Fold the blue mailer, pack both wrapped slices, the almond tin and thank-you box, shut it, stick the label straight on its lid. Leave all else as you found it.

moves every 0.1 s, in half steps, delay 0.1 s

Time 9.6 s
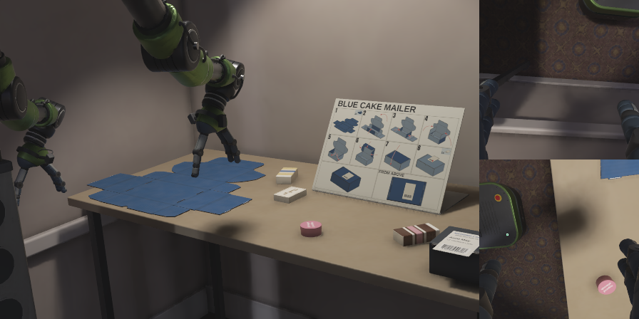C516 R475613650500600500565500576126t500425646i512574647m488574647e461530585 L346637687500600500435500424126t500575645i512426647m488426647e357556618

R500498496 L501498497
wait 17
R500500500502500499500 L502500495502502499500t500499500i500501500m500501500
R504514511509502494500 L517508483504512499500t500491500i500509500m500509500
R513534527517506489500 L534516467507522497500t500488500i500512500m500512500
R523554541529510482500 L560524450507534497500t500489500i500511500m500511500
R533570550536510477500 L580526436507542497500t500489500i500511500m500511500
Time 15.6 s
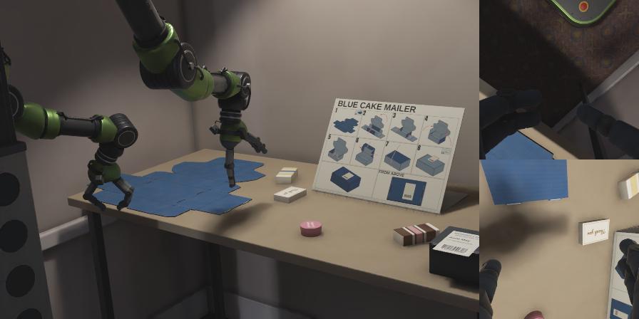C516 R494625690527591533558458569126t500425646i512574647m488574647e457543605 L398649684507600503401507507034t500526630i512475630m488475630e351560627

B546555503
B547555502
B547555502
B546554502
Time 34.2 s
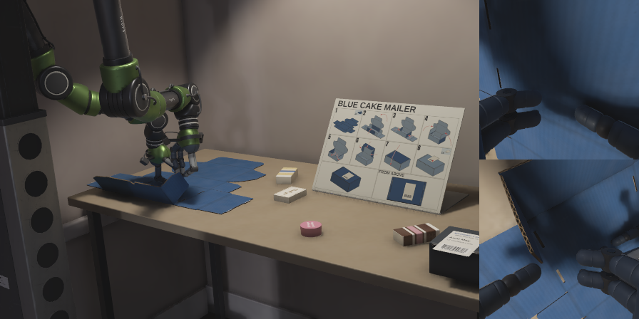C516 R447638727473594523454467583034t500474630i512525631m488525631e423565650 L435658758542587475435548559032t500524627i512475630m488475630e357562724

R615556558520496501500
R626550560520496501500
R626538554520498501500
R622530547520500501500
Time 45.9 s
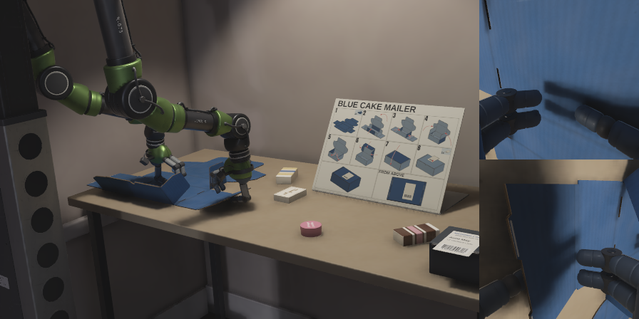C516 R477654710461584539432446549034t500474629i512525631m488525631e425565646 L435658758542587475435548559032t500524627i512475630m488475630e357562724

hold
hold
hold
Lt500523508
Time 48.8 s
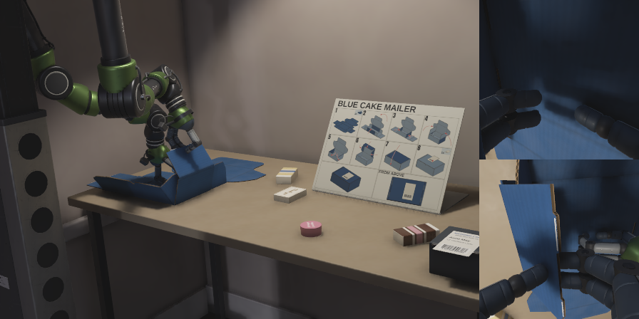C516 R447625735496598521421484560005t500481627i512503629m488504630e421565649 L435658758542587475435548559032t500524627i512475630m488475630e357562724

Rt500505498i500496498m500494496
Rt500504499i500497498m500495497
R507502495501500504500t500501499i500499499m500498499
R515500488504500505500t500499500i500501500m500501500
R537498472508498510500t500498500i500502500m500502500
R558496455512498515500t500496500i500504500m500504500
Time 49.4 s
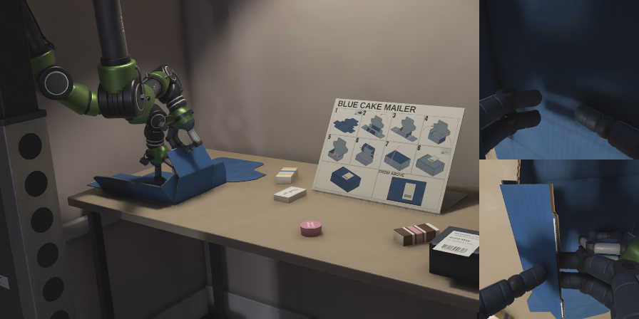C516 R447625734495598522421483560005t500480627i512502629m488504630e421565648 L435658758542587475435548559032t500524627i512475630m488475630e357562724

R579498437515498518500t500495500i500505500m500505500
R591500428515498518500t500487504i500520501m500519500 L492524490
R596500425514496516500t500485505 L492510490
R593494428512496515500t500486505i500514501 L492494490t500523508
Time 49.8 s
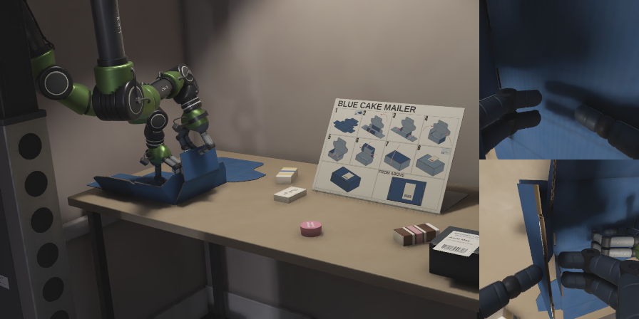C516 R457624726486595528423472557020t500473628i512510629m488511630e420566641 L435658758542587475435548559032t500524627i512475630m488475630e357562724

R571470444508498510500t500495502m500506500 L492472490
R541446466t500502500i500503500 L486454492495500498500
R496438499501500502500t500505497 L465446487494490500500
R456452527498498501500t500506497i500501500 L440448481489478504500t500507501
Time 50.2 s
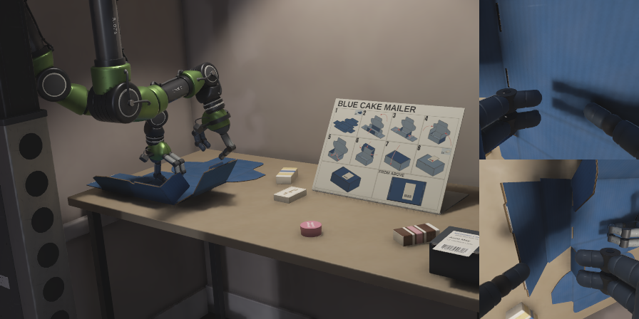C516 R470621717479592533424463554044t500463632i512524630m488524630e418566638 L435655757542587474435548558046t500538634i512475630m488475630e354563722

R418484555497496503500t500507498 L406462470484460508500t500488497
R395520574495496504500t500507499 L384472463478446510500t500482495
R390558589497498503500t500506500 L381468467475432507500t500484495
R398586595501500504500t500503500 L389452476473422501500
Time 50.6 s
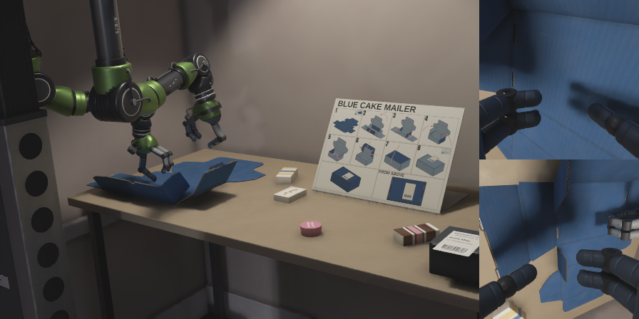C516 R461617723478592531424463554037t500471629i512525630m488525630e419566640 L423648754543587475424550542042t500534633i512475630m488475630e342565716

R408612587505502509500 L395430493474422492500
R412626575507500512500 L394414502475426490500
R413622566506500517500 L382418492476438494500
R413606564506500517500 L368434471477446500500
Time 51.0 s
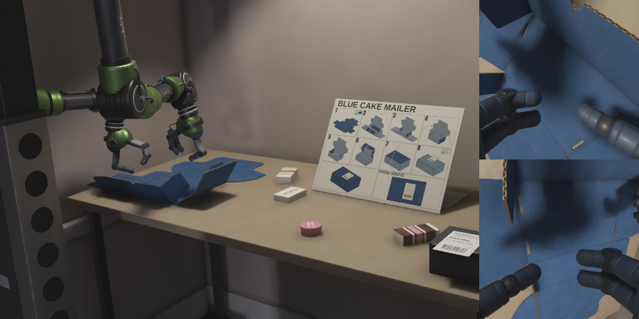C516 R445632738475591532425461553034t500474629i512525630m488525630e422565647 L406638752553583483416554501034t500526630i512475630m488475630e327565705

R421588563505500515500 L358454450473452508500
R432574559507502512500 L358476439469452514500
R451566546 L382514456463446516500
R469560531 L415554482461440516500
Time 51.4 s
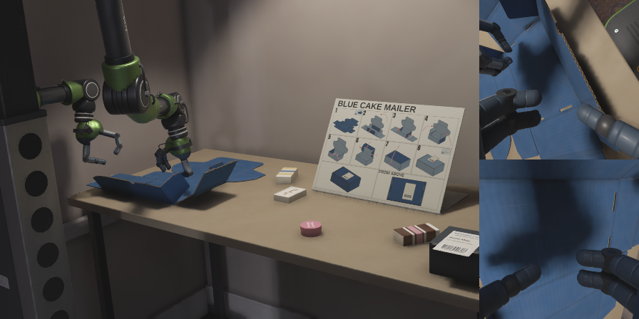C516 R432647748467588534429453552034t500474629i512525630m488525630e423564657 L385630747556582488419551470034t500526630i512475630m488475630e319562689

R485552516 L456584520467444514500
R494542506501500502500 L489596546475452513500
R497536499 L510592562483464511500
R496530495 L518582561488474509500
